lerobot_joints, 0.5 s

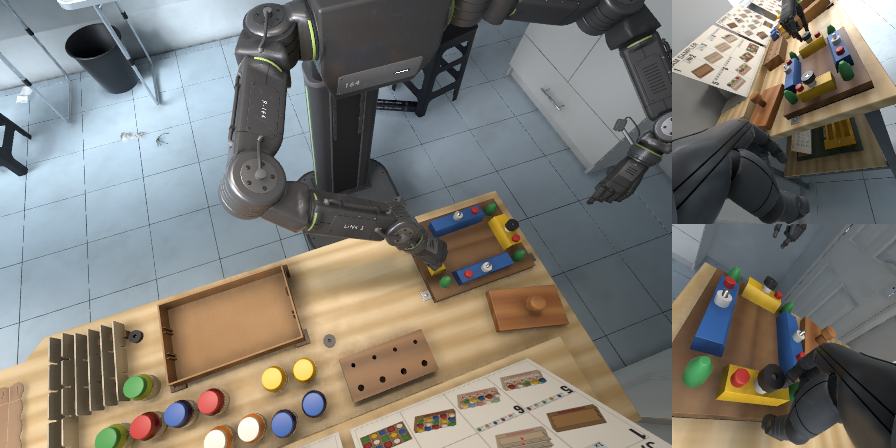R joints 85 27 -118 101 58 -27 32, 476 9 39, 0 0 -100, 48 88 0, 20, tips 13 18 104, 12 65 106, 5 37 62, -8 34 55, -18 32 50. L joints 79 76 -104 72 136 -56 -85, 475 466 74, 0 0 -100, -51 86 0, 26, tips 13 -12 105, 13 -65 105, 5 -37 62, -8 -33 55, -18 -33 50. Torso joints 675. Base. Camera 695 -290 845, -42 14 -90, 33 94 -1
{"right_j1.pos": 85.3, "right_j2.pos": 27.0, "right_j3.pos": -117.5, "right_j4.pos": 100.6, "right_j5.pos": 57.6, "right_j6.pos": -27.3, "right_j7.pos": 32.2, "right_grip.pos": 25, "right_thumb_x.pos": 12.8, "right_thumb_y.pos": 18.4, "right_thumb_z.pos": 104.3, "right_index_x.pos": 12.3, "right_index_y.pos": 65.1, "right_index_z.pos": 105.6, "right_middle_x.pos": 5.1, "right_middle_y.pos": 36.8, "right_middle_z.pos": 62.3, "right_ring_x.pos": -8.5, "right_ring_y.pos": 33.6, "right_ring_z.pos": 55.4, "right_little_x.pos": -18.1, "right_little_y.pos": 32.4, "right_little_z.pos": 49.6, "left_j1.pos": 79.3, "left_j2.pos": 75.9, "left_j3.pos": -103.9, "left_j4.pos": 71.7, "left_j5.pos": 136.2, "left_j6.pos": -55.9, "left_j7.pos": -85.0, "left_grip.pos": 32, "left_thumb_x.pos": 12.8, "left_thumb_y.pos": -12.4, "left_thumb_z.pos": 104.6, "left_index_x.pos": 13.0, "left_index_y.pos": -65.4, "left_index_z.pos": 104.9, "left_middle_x.pos": 5.4, "left_middle_y.pos": -36.5, "left_middle_z.pos": 62.1, "left_ring_x.pos": -8.1, "left_ring_y.pos": -33.4, "left_ring_z.pos": 55.4, "left_little_x.pos": -17.7, "left_little_y.pos": -32.7, "left_little_z.pos": 49.8, "t1.pos": 675.2, "forward.pos": 0.0, "left.pos": 0.0, "turn_left.pos": 0.0}

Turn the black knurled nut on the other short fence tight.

{"right_j1.pos": 83.8, "right_j2.pos": 22.0, "right_j3.pos": -115.3, "right_j4.pos": 98.1, "right_j5.pos": 56.0, "right_j6.pos": -30.0, "right_j7.pos": 35.4, "right_grip.pos": 21, "right_thumb_x.pos": 12.8, "right_thumb_y.pos": 18.6, "right_thumb_z.pos": 104.3, "right_index_x.pos": 12.2, "right_index_y.pos": 59.8, "right_index_z.pos": 104.8, "right_middle_x.pos": 5.0, "right_middle_y.pos": 36.8, "right_middle_z.pos": 62.4, "right_ring_x.pos": -8.5, "right_ring_y.pos": 33.8, "right_ring_z.pos": 54.8, "right_little_x.pos": -17.6, "right_little_y.pos": 32.3, "right_little_z.pos": 48.9, "left_j1.pos": 79.5, "left_j2.pos": 76.3, "left_j3.pos": -103.9, "left_j4.pos": 72.2, "left_j5.pos": 136.0, "left_j6.pos": -55.8, "left_j7.pos": -84.9, "left_grip.pos": 32, "left_thumb_x.pos": 12.9, "left_thumb_y.pos": -11.7, "left_thumb_z.pos": 104.6, "left_index_x.pos": 13.0, "left_index_y.pos": -65.4, "left_index_z.pos": 104.9, "left_middle_x.pos": 5.4, "left_middle_y.pos": -36.6, "left_middle_z.pos": 62.2, "left_ring_x.pos": -8.1, "left_ring_y.pos": -33.5, "left_ring_z.pos": 55.5, "left_little_x.pos": -17.9, "left_little_y.pos": -33.2, "left_little_z.pos": 49.4, "t1.pos": 675.1, "forward.pos": 0.1, "left.pos": -0.4, "turn_left.pos": 0.0}
